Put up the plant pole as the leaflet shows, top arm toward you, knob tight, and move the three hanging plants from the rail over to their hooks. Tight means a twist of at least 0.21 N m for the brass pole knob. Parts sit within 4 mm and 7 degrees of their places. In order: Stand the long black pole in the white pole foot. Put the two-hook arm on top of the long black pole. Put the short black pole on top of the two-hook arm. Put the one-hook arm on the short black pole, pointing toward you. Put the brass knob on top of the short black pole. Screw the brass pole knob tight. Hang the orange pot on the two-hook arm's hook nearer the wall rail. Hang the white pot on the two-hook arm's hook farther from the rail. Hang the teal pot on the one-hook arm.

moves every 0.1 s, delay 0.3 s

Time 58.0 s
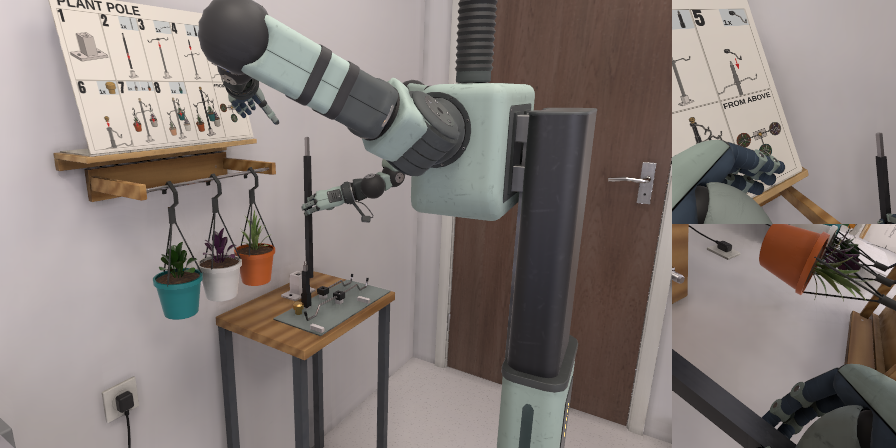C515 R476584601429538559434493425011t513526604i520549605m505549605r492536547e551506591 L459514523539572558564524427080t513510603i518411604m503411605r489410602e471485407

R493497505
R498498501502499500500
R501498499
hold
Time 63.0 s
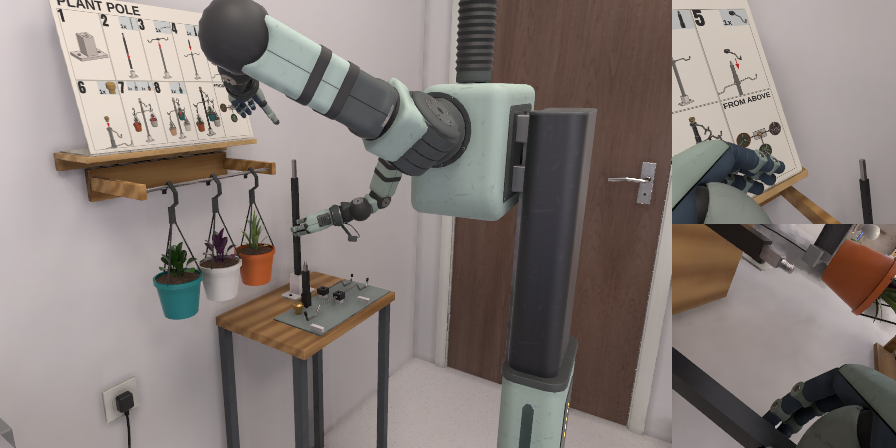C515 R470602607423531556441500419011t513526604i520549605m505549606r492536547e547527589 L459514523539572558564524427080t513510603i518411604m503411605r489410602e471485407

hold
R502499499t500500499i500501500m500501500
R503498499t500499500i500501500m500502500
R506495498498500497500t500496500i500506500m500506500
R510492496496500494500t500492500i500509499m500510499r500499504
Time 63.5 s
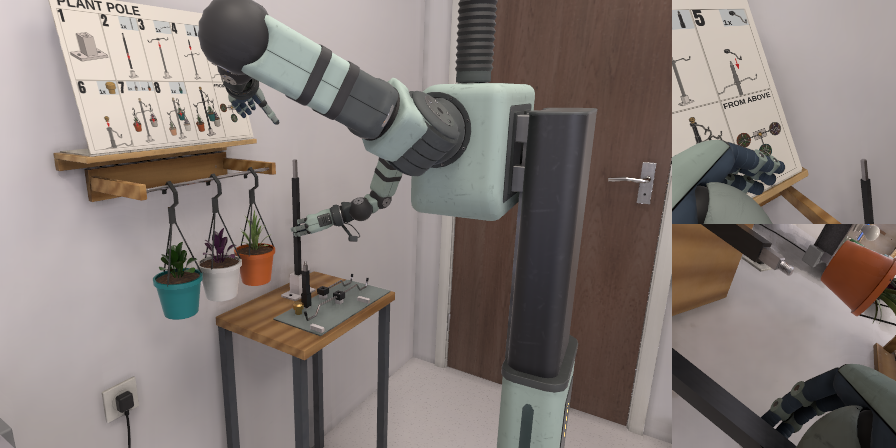C515 R470602606423531556441500419014t512524605i520551606m505551606r492536547e547527589 L459514523539572558564524427080t513510603i518411604m503411605r489410602e471485407

R515489494493500492500t500490500i500511499m500511499r500498505
R518488493491501490500t500489500i500512500m500511500r500498506
R518491493488503490500t500491500i499510500m500510500r500499505
R517496494485505491500t500495500m500506500
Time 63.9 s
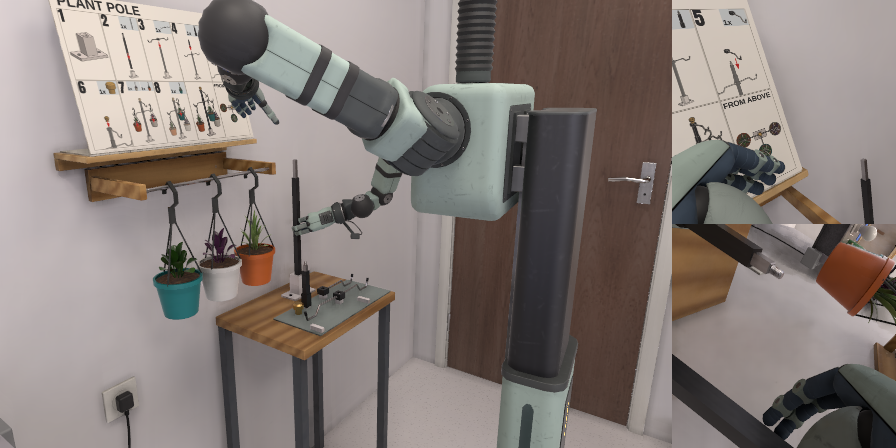C515 R473600605425537555441501419026t512519604i520557605m505558605r492535549e547520590 L459514523539572558564524427080t513510603i518411604m503411605r489410602e471485407

R515502495484506492500
R512505496484507494500i500501500
R510508497484509496500
R509509497484510497500
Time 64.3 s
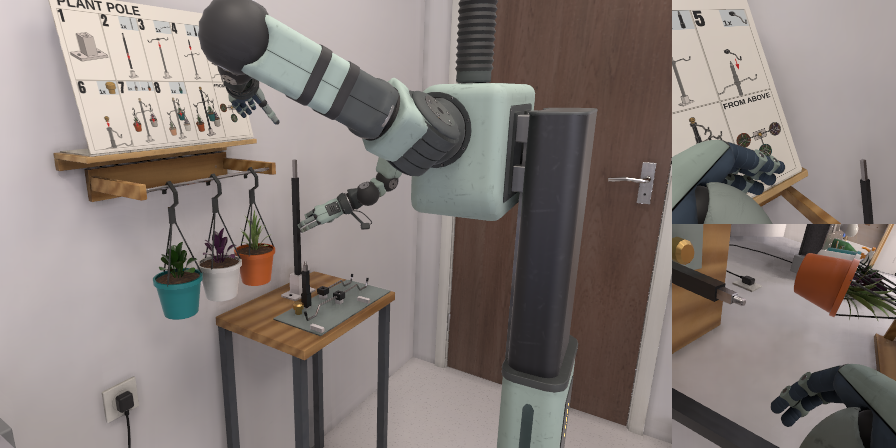C515 R480598603434556550437494423046t512509604i520568605m505569605r492534555e550510591 L459514523539572558564524427080t513510603i518411604m503411605r489410602e471485407

R509510497483510497500
R509511497483510498500
R508511498484510498500
R508511498484510498500
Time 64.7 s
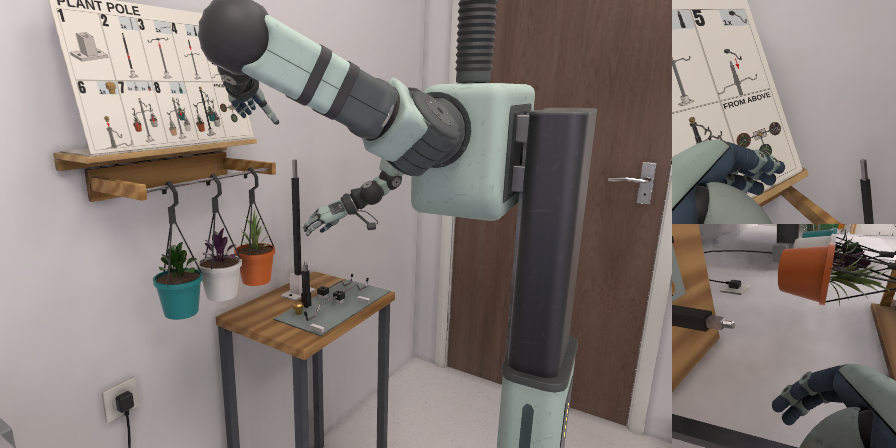C515 R484602601444571543427481435047t512509604i520569605m505569605r492534555e553511593 L459514523539572558564524427080t513510603i518411604m503411605r489410602e471485407

R508511498484510497500
R508511498484510497500
R508511497484509498500
R508512497484510498500
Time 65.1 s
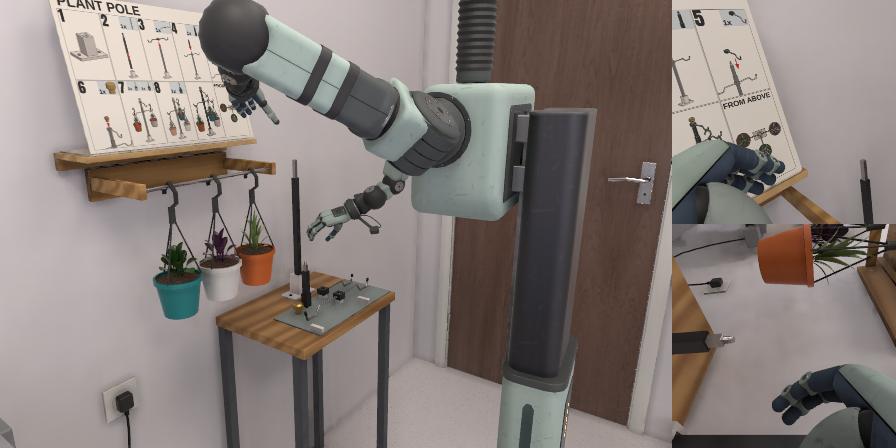C515 R488607600452582532418470452047t512509604i520569605m505569605r492534555e555514594 L459514523539572558564524427080t513510603i518411604m503411605r489410602e471485407

R508511498484510498500
R508511498484510498500
R509512498484510497500
R508512498484510497500
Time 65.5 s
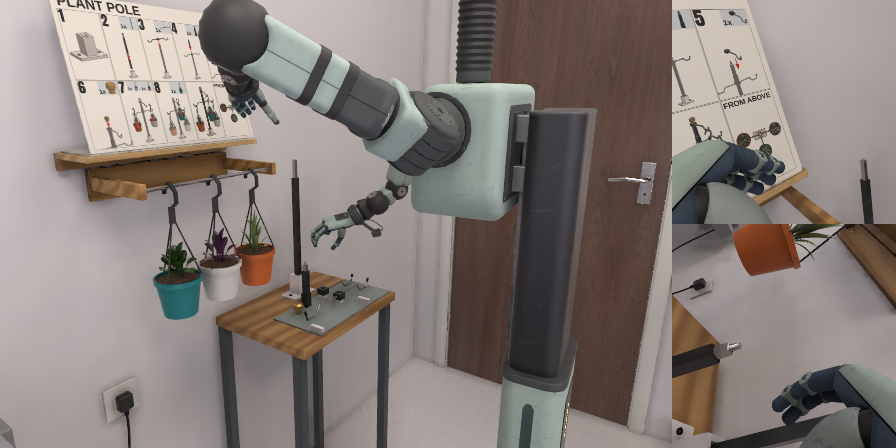C515 R491613599459589518411464472047t512509604i520569605m505569605r492534555e558518595 L459514523539572558564524427080t513510603i518411604m503411605r489410602e471485407

R508512498485510498500
R509512498485510498500
R509512498484510498500
R508512499484510498500
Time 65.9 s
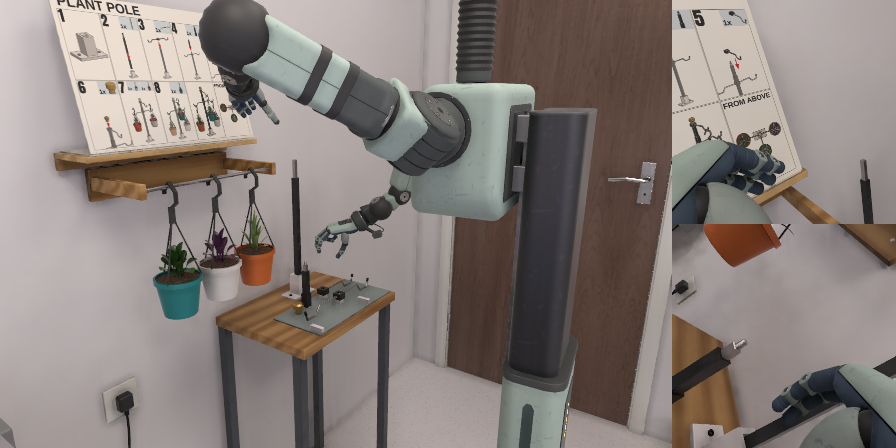C515 R494618598464593502407464494047t512509604i520569605m505569605r492534555e561523596 L459514523539572558564524427080t513510603i518411604m503411605r489410602e471485407

R509512499484510498500
R508512498484510497500
R509512498484510497500
R508512498484510498500
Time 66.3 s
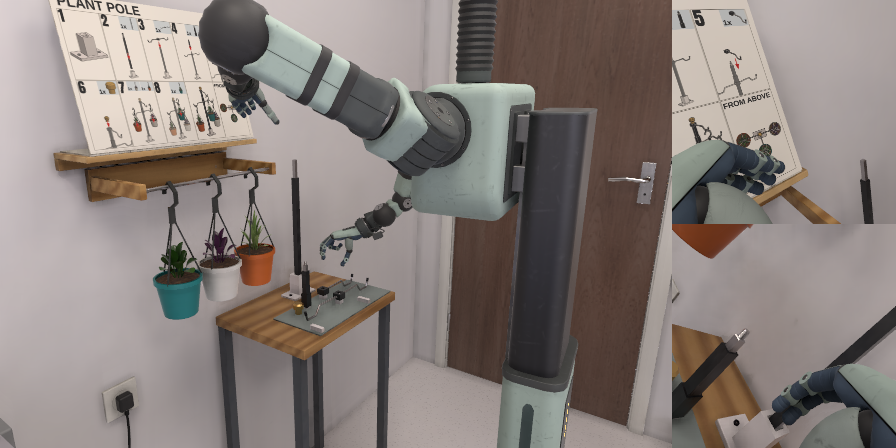C515 R497624598466593486407468515047t512509604i520569605m505569605r492534555e564528597 L459514523539572558564524427080t513510603i518411604m503411605r489410602e471485407

R509513498484510498500
R509513497484510498500
R509513498484510498500
R509513498485510498500
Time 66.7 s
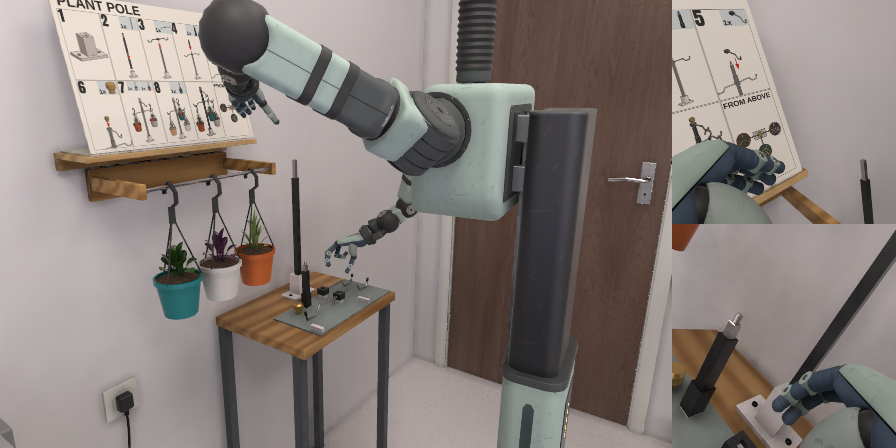C515 R501629596466589470409477535047t512509604i520569605m505569605r492534555e567533597 L459514523539572558564524427080t513510603i518411604m503411605r489410602e471485407

R508512498486509498500
R507510498487508498500
R506508498489506498500
R505506498492505499500
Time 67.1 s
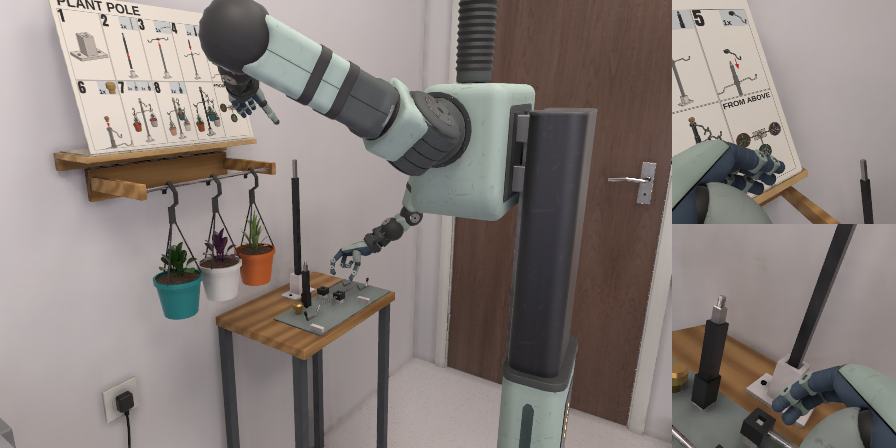C515 R504634595463581455415489552047t512509604i520569605m505569605r492534555e569539596 L459514523539572558564524427080t513510603i518411604m503411605r489410602e471485407

R503503499
R502501499499501500500
hold
hold
